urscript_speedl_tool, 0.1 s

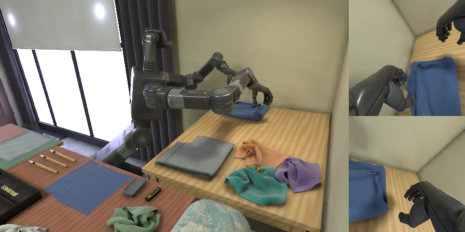R 458 510 1279, 10 99 3, 94 -11 32, 40, tips 15 19 124, 21 75 125, 4 74 125, -13 75 121, -28 77 109. L 358 475 1494, 6 100 0, -100 6 -6, 41, tips 15 -19 124, 21 -75 126, 4 -75 125, -12 -75 122, -27 -77 109. Base. Camera 1413, -3 40 92, 100 7 0

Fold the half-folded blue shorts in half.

speedl(in_tool([0.001, 0.004, 0.003, 0.00, 0.00, 0.00]), a=5) # right
rq_move(148) # right
set_thumb([0.000, 0.000, 0.000]) # right
set_index([0.000, 0.000, 0.000]) # right
set_middle([0.000, 0.000, 0.000]) # right
set_ring([0.000, 0.000, 0.000]) # right
set_little([0.000, 0.000, 0.000]) # right
speedl(in_tool([0.050, 0.005, -0.001, 0.02, 0.01, 0.10]), a=5) # left
rq_move(147) # left
set_thumb([0.000, 0.000, 0.000]) # left
set_index([0.000, 0.000, 0.000]) # left
set_middle([0.000, 0.000, 0.000]) # left
set_ring([0.000, 0.000, 0.000]) # left
set_little([0.000, 0.000, 0.000]) # left
set_base([0.022, -0.015, 0.10])
